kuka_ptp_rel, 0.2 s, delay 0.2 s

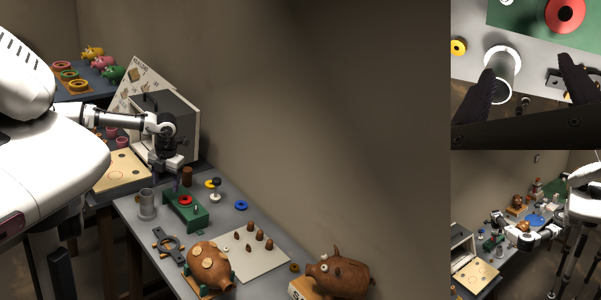R joints -63 102 93 113 -100 -83 -55, 691 51 132, 0 0 -100, 10 -99 0, 68. Torso joints 642. Base. Camera -212 -686 1012, 73 42 -53, 54 -83 8

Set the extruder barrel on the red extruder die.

PTP_REL {A1 -2.53, A2 -0.41, A3 -0.02, A4 1.56, A5 0.57, A6 0.05, A7 0.94}
